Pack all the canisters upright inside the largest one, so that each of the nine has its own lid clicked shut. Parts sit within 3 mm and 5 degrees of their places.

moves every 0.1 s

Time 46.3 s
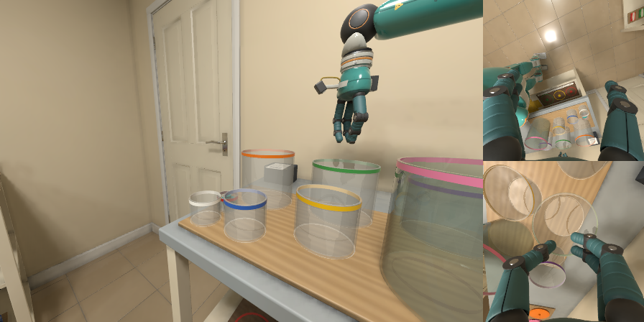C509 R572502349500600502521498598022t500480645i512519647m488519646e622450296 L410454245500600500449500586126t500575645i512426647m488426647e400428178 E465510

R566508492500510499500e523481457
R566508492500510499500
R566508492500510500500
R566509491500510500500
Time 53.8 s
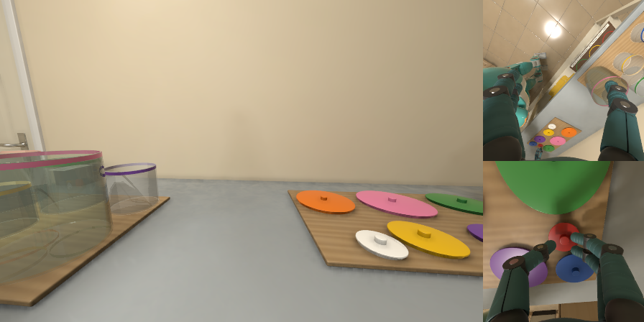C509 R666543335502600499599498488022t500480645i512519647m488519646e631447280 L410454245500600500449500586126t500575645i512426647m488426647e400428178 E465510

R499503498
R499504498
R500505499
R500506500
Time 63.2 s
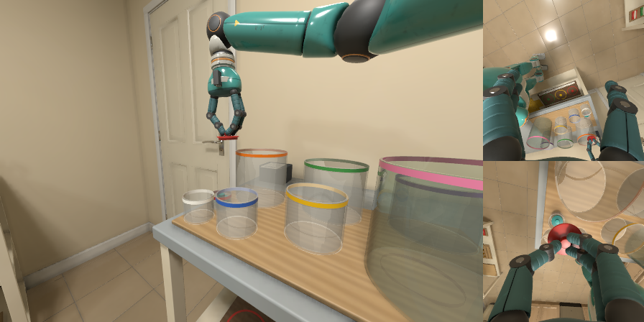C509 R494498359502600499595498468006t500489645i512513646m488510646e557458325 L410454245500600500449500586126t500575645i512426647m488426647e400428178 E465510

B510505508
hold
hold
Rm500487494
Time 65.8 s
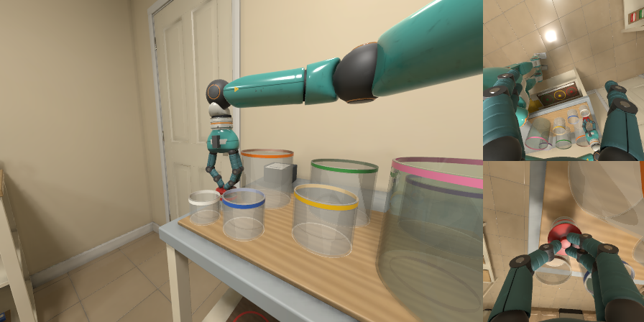C509 R492534358502600499595498468006t500489645i512513646m488510646e559475327 L410454245500600500449500586126t500575645i512426647m488426647e400428178 E465510

R500502501
R500503501500500501500
R500504500
R501505500
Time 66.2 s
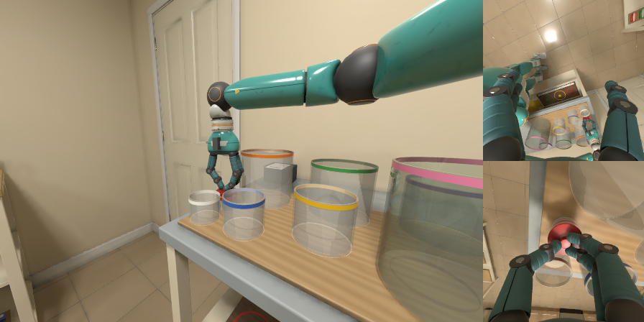C509 R492535358501600499595499468006t500489645i512513646m488510646e559476327 L410454245500600500449500586126t500575645i512426647m488426647e400428178 E465510

R500506500
R500506500
R500506500
R500507500
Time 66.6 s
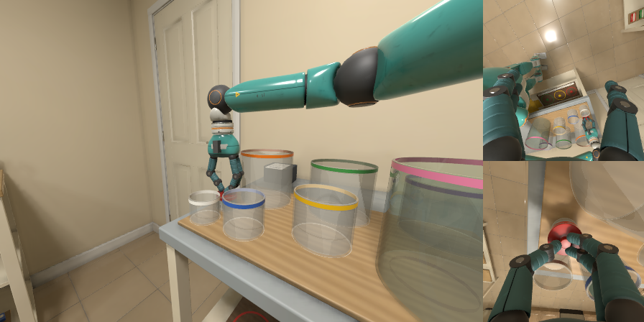C509 R492537359501600499595499467006t500489645i512513646m488510646e559477327 L410454245500600500449500586126t500575645i512426647m488426647e400428178 E465510

R500509500
R501511500500500499500
R501513500
R501514500t500513494m500489496
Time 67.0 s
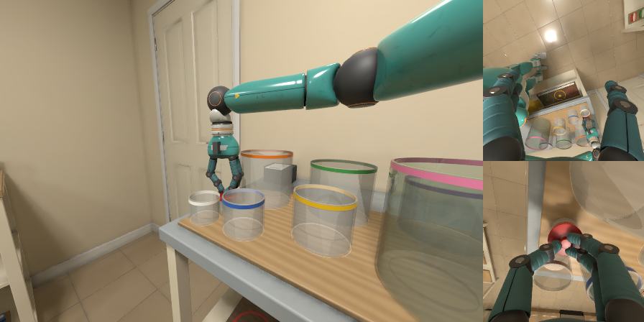C509 R492538359501600500595499467006t500489644i512513646m488510646e559478327 L410454245500600500449500586126t500575645i512426647m488426647e400428179 E465510

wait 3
R501514500
R501512500
R501508500
R501504500
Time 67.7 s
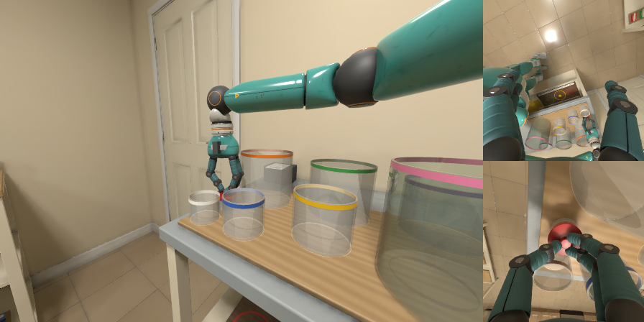C509 R492537359501600500595499467006t500489644i512513646m488510646e559477327 L410454245500600500449500586126t500575645i512426647m488426647e399428179 E465510

R501500500
R501497500
R500495500
R500489500
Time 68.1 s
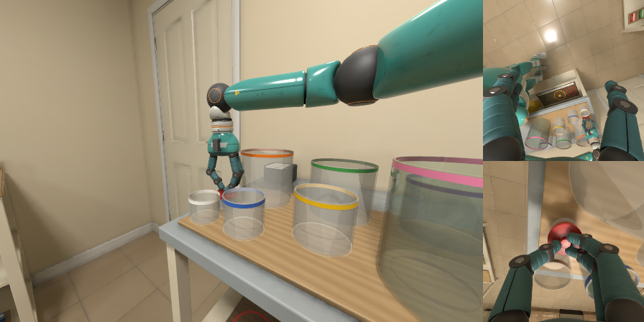C509 R492536358502600499595498467006t500489644i512513646m488510646e559477327 L410453245500600500449500586126t500575645i512426647m488426647e400428178 E465510

R500484500
R500475500
R499465500
R499455500500499500500
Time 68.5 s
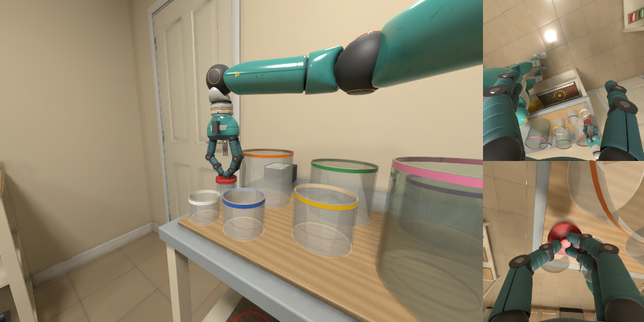C509 R492523358501600500595499468006t500488644i512513646m488510646e559472327 L410454245500600500449500586126t500575645i512426647m488426647e400428178 E465510

R498449499500498500500
R495450495500492500500
R491457488499483500500
R486471482499474500500
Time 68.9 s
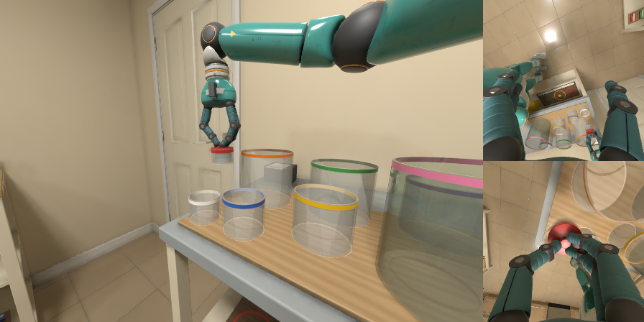C509 R490503355501600500599499485006t500488644i512513646m488510646e556462326 L410454245500600500449500586126t500575645i512426647m488426647e400428178 E465510

R482489478500468500500
R481509477500466499500
R482523477499467500500
R485531482499474500500
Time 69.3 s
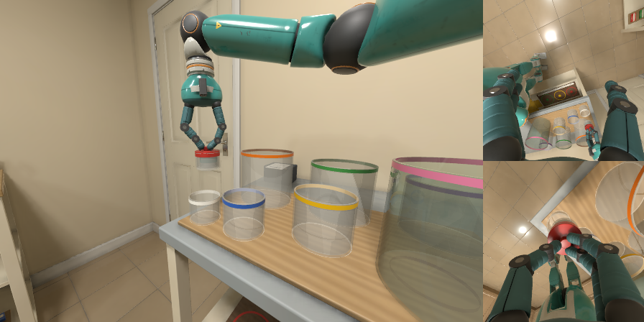C509 R483506346502600501596498528006t500488644i512513646m488510646e552463325 L410454245500600500449500586126t500575645i512426647m488426647e400428178 E465510

R492533489499484500500
R497527495500493500500
R499519498
R499511500
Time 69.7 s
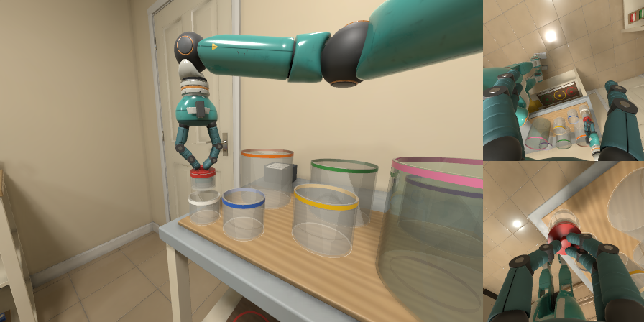C509 R480518343502600501591498542006t500488644i512513646m488510646e551468326 L410454245500600500449500586126t500575645i512426647m488426647e400428178 E465510

hold
R500502500
hold
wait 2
R501501501499500501500
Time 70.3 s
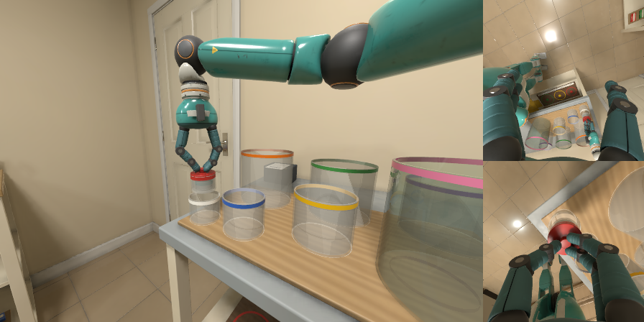C509 R480519343502600501591498542006t500488644i512513646m488510646e552469326 L410454245500600500449500586126t500575645i512426647m488426647e400428178 E465510

R501502501498500501500
R501504500
R500505499499500500500
R500508500
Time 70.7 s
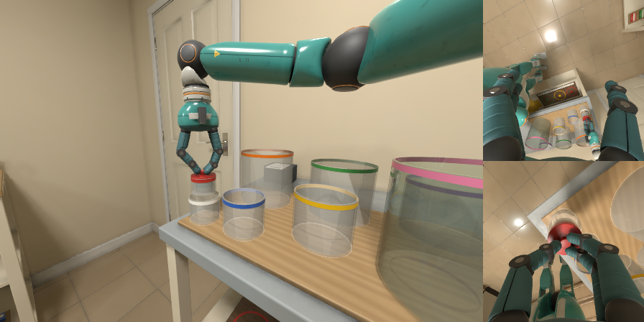C509 R481520343501600499591500542006t500488644i512513646m488510646e552470326 L410454245500600500449500586126t500575645i512426647m488426647e400428178 E465510

R500512500t500514494i500489496m500489495
R500518500
R500522500
R500523500
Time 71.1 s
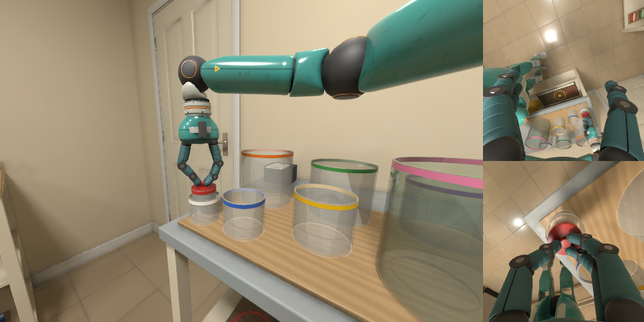C509 R480527343501600498591500542006t500489645i512513646m488510646e552474326 L410454245500600500449500586126t500575645i512426647m488426647e400428178 E465510

R501520500
R500514500
R500509500
R500504500
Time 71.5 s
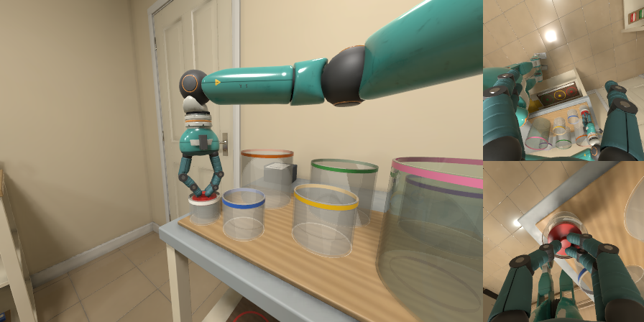C509 R481534343501600499591500542006t500489645i512513646m488510646e553477326 L410454245500600500449500586126t500575645i512426647m488426647e400428178 E465510

R500502500
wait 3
R500500500
R499501500
R499503500
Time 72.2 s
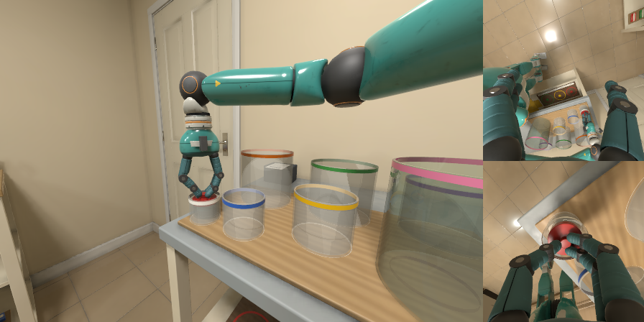C509 R480534343501600499591500542006t500489645i512513646m488510646e552477326 L410454245500600500449500586126t500575645i512426647m488426647e400428178 E465510

R499505500
R500504500
R500503500
hold
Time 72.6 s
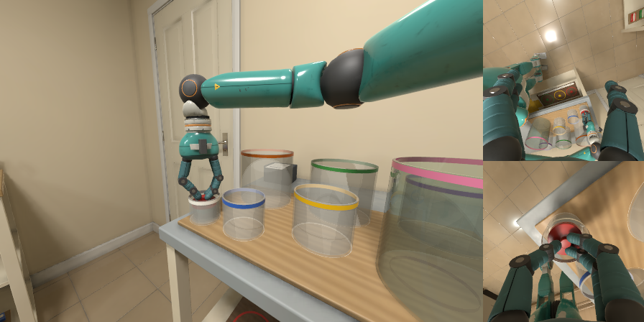C509 R480536343501600499591500542006t500489645i512513646m488510646e552478326 L410454245500600500449500586126t500575645i512426647m488426647e400428178 E465510

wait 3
Rt500507497i500494498m500494498
Rt500499500i500499500m500499500
Rt500499500i500502500m500502500
Rt500498500i500503500m500503500
R500501500t500498500i500503500m500503500
hold
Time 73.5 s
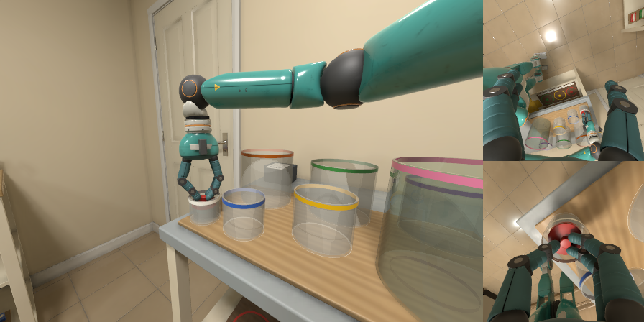C509 R480536343501600499591500542012t500486645i512516646m488513647e552478326 L410454245500600500449500586126t500575645i512426647m488426647e400428178 E465510

Rt500498500i500502500m500502500
Rt500498500i500502500
R500500500i500502500
R500498500t500498500i500502500
R500491500
R500483500i500499500m500502500
